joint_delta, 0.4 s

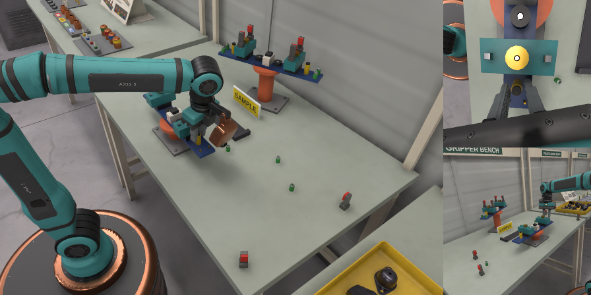R joints 12 -13 112 8 87 54, 500 -58 117, -7 16 -98, 92 40 0, 26. Base. Camera 221 -806 787, 32 67 -67, 90 -44 0

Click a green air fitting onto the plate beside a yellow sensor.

R478524441475512528511 B500500500
